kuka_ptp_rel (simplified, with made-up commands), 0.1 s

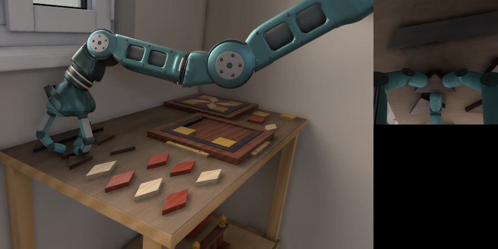R joints -50 46 52 22 -64 145, 432 479 5, 0 0 -100, -15 -99 0, 25, tips 0 -23 136, 18 10 137, -17 10 137. Torso joints 632. Base. Camera -275 598 308, 83 -47 -30, -47 -88 8

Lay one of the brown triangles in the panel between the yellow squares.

PTP_REL {A1 -0.05, A2 -0.40, A3 1.97, A4 -0.29, A5 -1.44, A6 0.68}
GRIP(10.4)
